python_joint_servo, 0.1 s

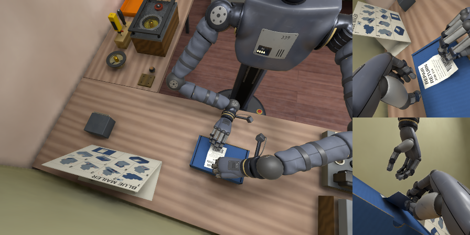R joints 42 30 -100 109 121 99 -81, 499 -91 109, 87 -15 -47, 47 0 88, 0, tips 16 43 122, 22 53 125, 4 55 124, -12 50 120, -27 52 109. L joints 81 17 -88 73 99 -52 -34, 587 -47 156, 6 0 -100, -13 99 -1, 26, tips 15 -26 124, 21 -67 125, 4 -67 125, -13 -68 121, -27 -70 109. Torso joints 723. Base. Camera 716 -125 929, -33 -23 -91, -33 94 -11
right.servo_j([0.737, 0.523, -1.751, 1.901, 2.106, 1.729, -1.406])
right.gripper.move(0.000)
right.move_thumb(0.016, 0.043, 0.122)
right.move_index(0.022, 0.053, 0.125)
right.move_middle(0.004, 0.055, 0.124)
right.move_ring(-0.012, 0.050, 0.120)
right.move_little(-0.027, 0.052, 0.109)
left.servo_j([1.410, 0.302, -1.540, 1.275, 1.730, -0.912, -0.599])
left.gripper.move(0.026)
left.move_thumb(0.015, -0.026, 0.124)
left.move_index(0.021, -0.067, 0.125)
left.move_middle(0.004, -0.067, 0.125)
left.move_ring(-0.013, -0.068, 0.121)
left.move_little(-0.027, -0.070, 0.109)
torso.move(0.723)
base.move(0.000, 0.000, 0.000)

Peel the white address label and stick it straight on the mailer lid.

right.servo_j([0.737, 0.524, -1.751, 1.902, 2.108, 1.729, -1.407])
right.move_thumb(0.018, 0.057, 0.117)
right.move_index(0.020, 0.042, 0.120)
right.move_middle(0.004, 0.051, 0.122)
right.move_ring(-0.012, 0.050, 0.121)
left.move_middle(0.004, -0.068, 0.125)
